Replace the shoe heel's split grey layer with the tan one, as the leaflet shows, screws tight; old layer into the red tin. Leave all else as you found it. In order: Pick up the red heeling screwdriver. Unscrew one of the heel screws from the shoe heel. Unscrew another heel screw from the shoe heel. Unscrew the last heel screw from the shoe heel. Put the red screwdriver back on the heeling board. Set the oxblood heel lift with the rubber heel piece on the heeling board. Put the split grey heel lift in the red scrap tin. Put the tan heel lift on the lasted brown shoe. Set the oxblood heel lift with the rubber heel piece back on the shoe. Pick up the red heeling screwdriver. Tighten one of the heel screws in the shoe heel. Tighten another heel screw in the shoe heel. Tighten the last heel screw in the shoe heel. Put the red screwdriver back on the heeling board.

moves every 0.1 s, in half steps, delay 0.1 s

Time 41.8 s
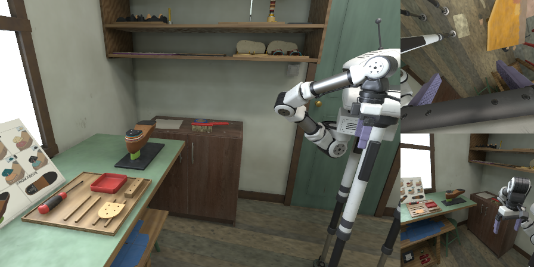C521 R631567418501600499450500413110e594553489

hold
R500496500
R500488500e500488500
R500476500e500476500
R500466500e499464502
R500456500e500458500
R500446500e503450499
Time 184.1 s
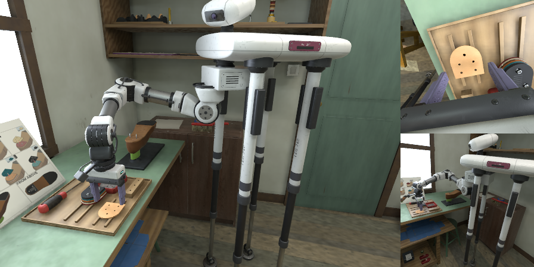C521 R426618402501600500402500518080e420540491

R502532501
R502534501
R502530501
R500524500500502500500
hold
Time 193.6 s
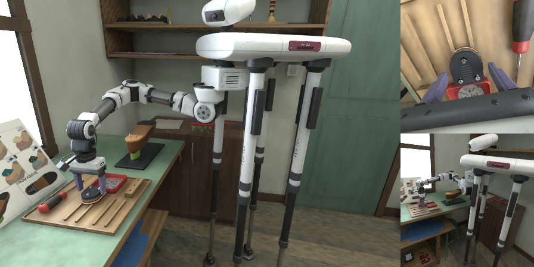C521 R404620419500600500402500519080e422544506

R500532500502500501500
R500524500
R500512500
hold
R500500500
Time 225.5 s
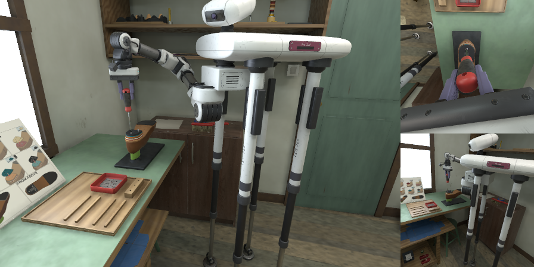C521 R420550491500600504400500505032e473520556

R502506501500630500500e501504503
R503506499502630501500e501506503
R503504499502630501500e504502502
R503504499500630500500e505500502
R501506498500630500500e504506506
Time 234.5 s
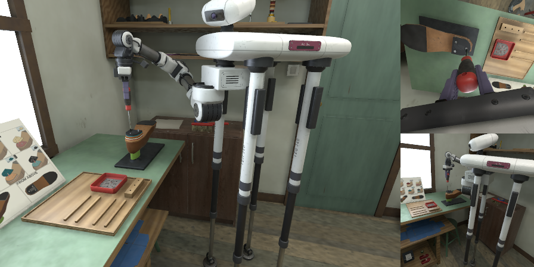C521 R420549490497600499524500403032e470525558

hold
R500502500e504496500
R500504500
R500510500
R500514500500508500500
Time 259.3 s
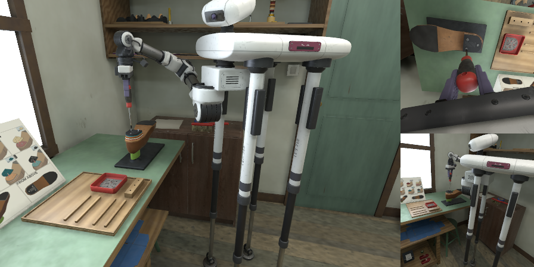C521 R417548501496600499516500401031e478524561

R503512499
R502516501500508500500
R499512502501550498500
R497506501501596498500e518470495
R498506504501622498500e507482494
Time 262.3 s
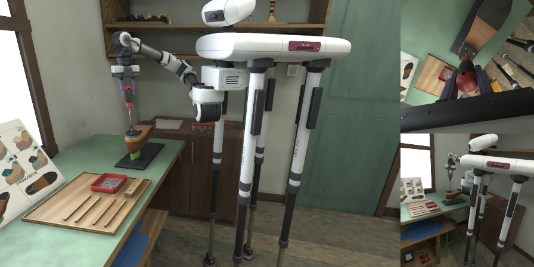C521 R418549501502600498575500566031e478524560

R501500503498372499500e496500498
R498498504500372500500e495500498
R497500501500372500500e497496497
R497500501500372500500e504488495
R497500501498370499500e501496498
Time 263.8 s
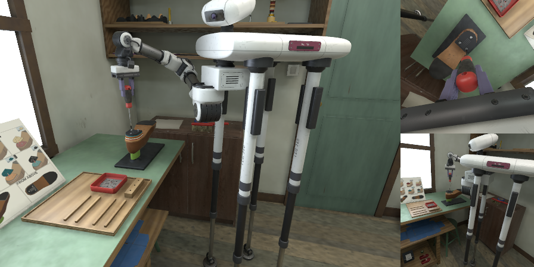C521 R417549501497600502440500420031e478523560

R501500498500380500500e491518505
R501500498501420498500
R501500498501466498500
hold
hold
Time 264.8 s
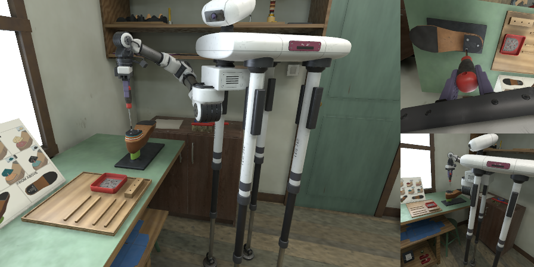C521 R417549501497600500516500401031e477526561

R502512501499550502500
R501504503501596503500e520474496
R499504502502622501500e504488495
R499504502502628501500e497494497
R498504504500630500500e495498498
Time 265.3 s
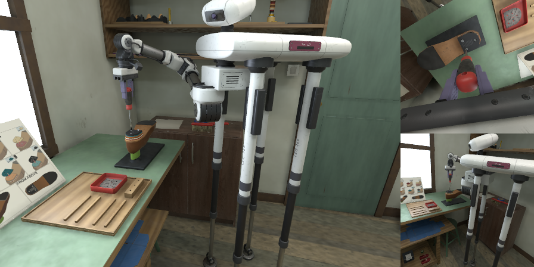C521 R417551501497600502453500412031e481522560

R500504504500630500500e492504499
R501504503502630501500e493502497
R502504501502630501500e495502498
R502504501502630501500e496500498
R501504503502630501500e496502500
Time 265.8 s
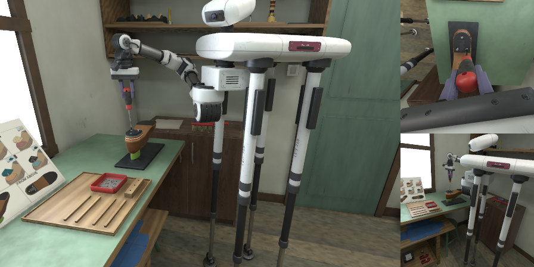C521 R418551502500600504400500504031e479521559

R501504503502630501500e497502501
R502504501502630501500e499504502
R502504501502630501500e504500502
R502504501502630501500e504502502
R502504501502630501500e507500503
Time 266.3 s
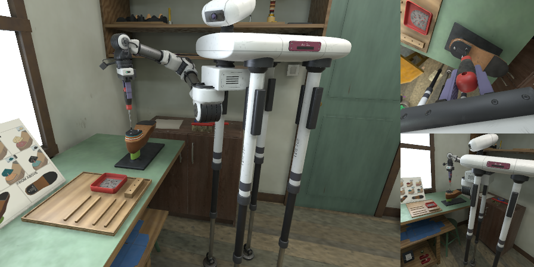C521 R418551502503600501459500591031e479521559

R503504499502630501500e505504504
R503504499502632501500e507500503
R501504498500632500500e505502502
R499504497501630498500e508498501
R499504497501630498500e505502502
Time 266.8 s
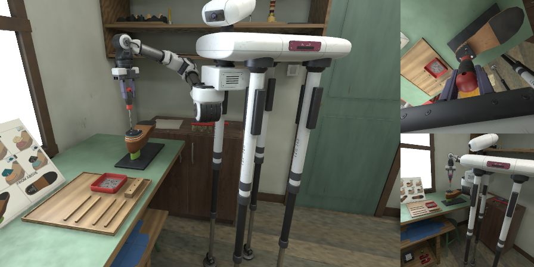C521 R418551501502600497565501576031e481522560

R499502497500630500500e508498501
R501498498500614500500e505500502
R500492500500530500500
R502484501501438498500e473522501
R499488502501384498500e477512497
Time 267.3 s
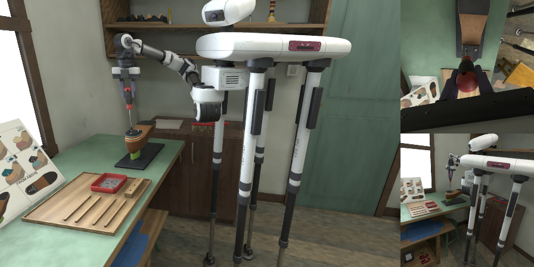C521 R418550501500600496599501517031e482522561

R499494502501372498500e484506497
R501498503498372499500e491500496
R499498502498372499500e497494497
R498500504500372500500e502488495
R499500502500372500500e502486495
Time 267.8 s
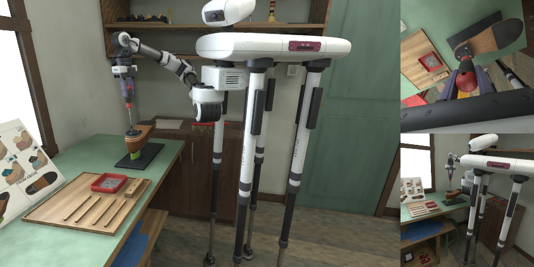C521 R418549502504600499530500596031e478524560

R499500502498372499500e496498498
R497500501498372499500e496502500
R497500501498370499500e499496497
R498500499500370500500e501496498
R498498499500372500500e503496499
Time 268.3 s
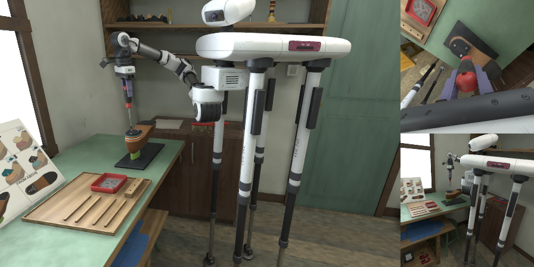C521 R418549502503600503427500568031e477522559

R496500498500372500500e499504502
R498500499498372499500e502502501
R499500497499370497500e506496501
R499498497499372497500e505500502
R499500497500372500500e505504504
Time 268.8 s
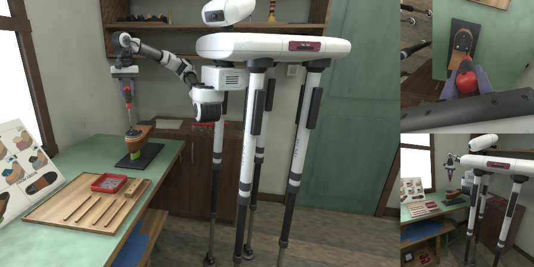C521 R417549502499600504407500464031e478522559

R499500497498372499500e504508506
R501500498500370500500e506504505
R501498498500370500500e500510504
R501500498500380500500e507502503
R501500498499422497500e509492500
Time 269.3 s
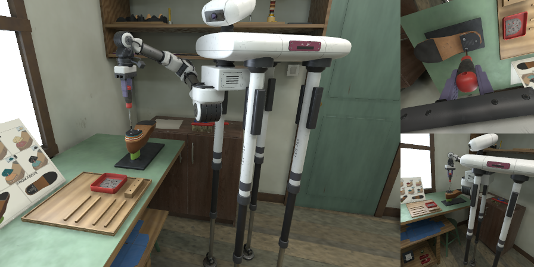C521 R417549501496600500491500400031e479524561

R502500501501466498500
hold
R500500500
hold
hold
R499504497
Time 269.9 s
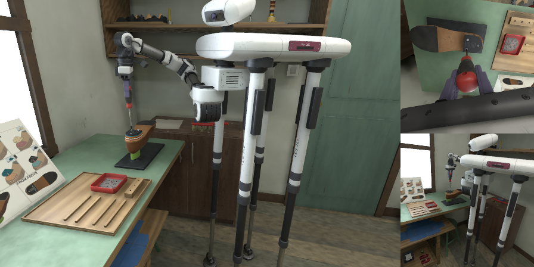C521 R417549501496600500516500401031e480523560

R499510497
R498516499
R499514502500526500500
R499508502499574502500e514482498
R498506504499614502500e511484496
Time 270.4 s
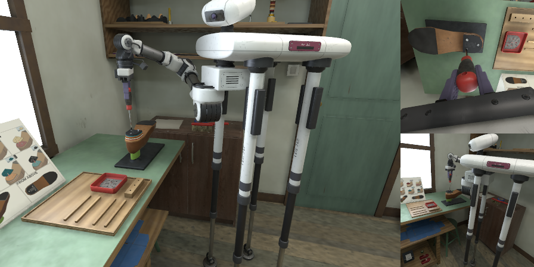C521 R417551501496600500504500400031e480523561

R497506503500628500500e499496497
R497506503500630500500e489508500
R499506502499630502500e494502499
R501506503501630503500e496502500
R501506503501630503500e496506500
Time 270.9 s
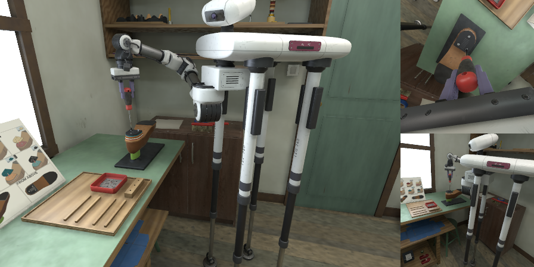C521 R417551502498600503413500450031e480521560

R499506502499630502500e494506499
R501506503499630502500e496506500
R502506501501630503500e499502502
R502506501502630501500e502502501
R500506500502632501500e502500501
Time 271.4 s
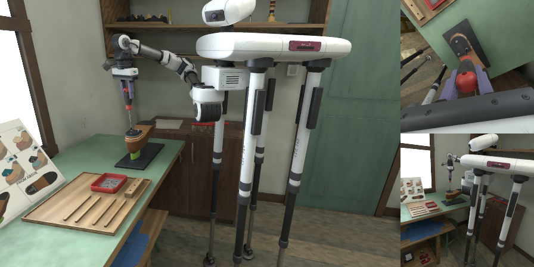C521 R418551502502600503417500556031e479521559

R502506501502632501500e504502502
R503506499502630501500e505504504
R503506499502630501500e505504504
R501506498502630501500e505504504
R501506498502630501500e509500504
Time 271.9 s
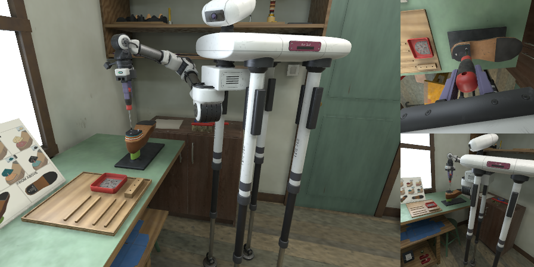C521 R418551501503600499515500599031e479521560

R499506497502630501500e507502503
R498506499500630500500e510500502
R498504499500630500500e507502503
R498502499500630500500e503504503
R499496497e487520505
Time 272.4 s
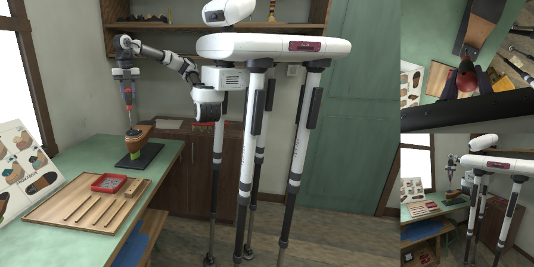C521 R418551501501600496595500530031e481521560

R500488500501482498500e474528504
R501486503501404498500e477516498
R501492503500374500500e491500496
R501498503498372499500e500490496
R501498503498372499500e500488496
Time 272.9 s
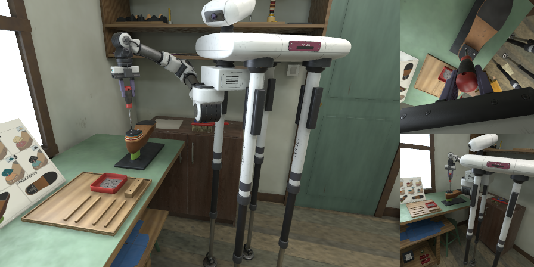C521 R418549501502600498576500566031e478525561

R499498502500372500500e497494497
R499500502500372500500e497496497
R499500502500372500500e499496497
R497500503498372499500e499494497
R497500501498370499500e499496497
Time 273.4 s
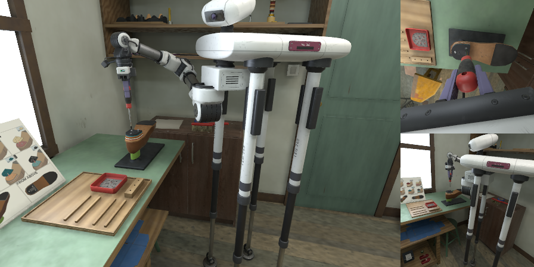C521 R418549502503600501475500597031e477523560

R497500501500370500500e503492497
R498500499500372500500e498500499
R498498499500372500500e500500500
R496500498499372497500e502500501
R498500499499372497500e506496501
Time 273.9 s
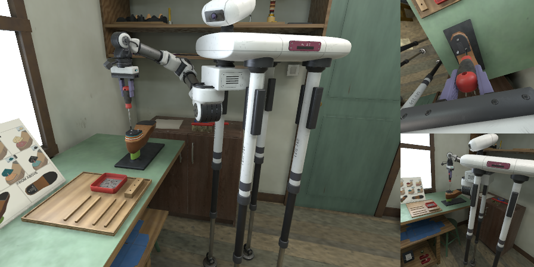C521 R417549502500600504402499519031e477523559

R498500499498372499500e509500504
R499498497498370499500e502508505
R499500497500370500500e500508504
R500500496500370500500e501506503
R502500496500372500500e507502503
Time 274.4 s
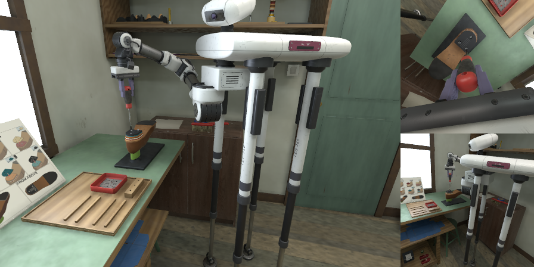C521 R417549501497600502440500420031e478523560

R502498496499372497500e498510504
R501500498501398498500
R500500500500446500500
R500500500500484500500
hold
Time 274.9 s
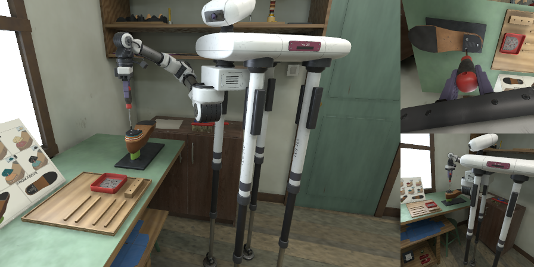C521 R417549501496600499515500401031e477527561

hold
R500504500500500500500e511490500
R500506500e515486500
R502512501e513492501
R502514501500504500500e507500503
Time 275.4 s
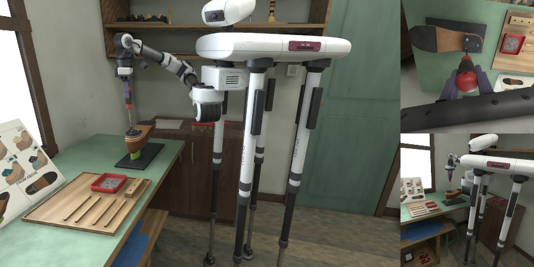C521 R417550501497600499515500401031e478525561

R499512502500524500500e511490500
R498506499500548500500
R498506499502562501500e510480493
R498506499502564501500
R497506501500564500500e498500499
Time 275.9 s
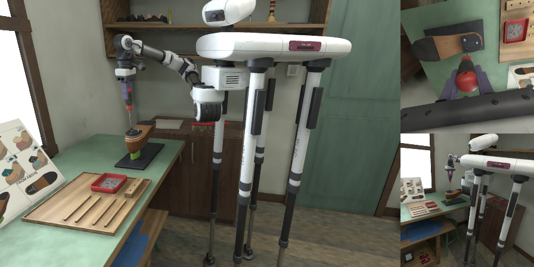C521 R417551501496600501489500401031e481522560

R498506504500566500500e496504500
R498506504500566500500e495506502
R499506502500566500500e496504500
R499506502500564500500e496500498
R499506502500564500500e495502498
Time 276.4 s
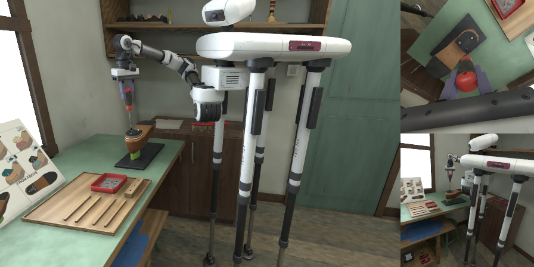C521 R417551501497600502433500425031e480521560

R499506502500566500500e496500498
R500506500502566501500e496502500
R500506500500566500500e493508501
R499506502500564500500e497504501
R501506503500566500500e497504501
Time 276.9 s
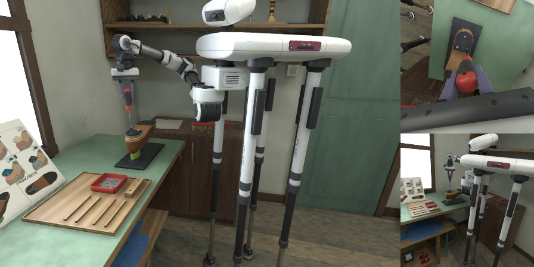C521 R417551502499600503404500472031e479521560

R502506501500566500500e500502500
R502504501500566500500e497504501
R500504500500564500500e500500500
R500504500500564500500e497502501
R502504501500566500500e500502500
